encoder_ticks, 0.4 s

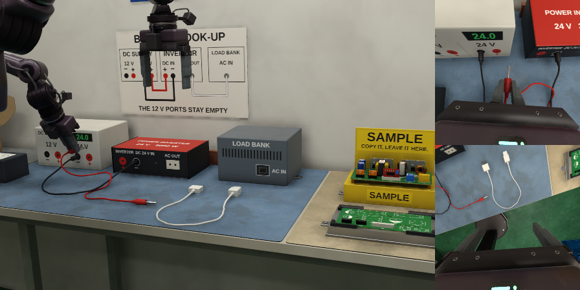R joints -17 136 24 119 -66 37 144, 417 -297 344, 0 0 -100, 0 -100 0, 110. L joints 87 51 -112 108 -50 -34 -35, 534 220 104, 49 5 -87, 11 -99 1, 14. Torso joints 807. Base. Camera -481 -1103 468, 78 58 -23, 59 -81 -4
1859,3595,2316,3397,1302,2473,3682,110,3037,2634,775,3274,1479,1658,1647,14,807,0,0,2048

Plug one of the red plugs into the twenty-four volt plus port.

1859,3595,2316,3397,1302,2473,3682,110,2982,2607,765,3171,1538,1650,1652,1,807,0,0,2048
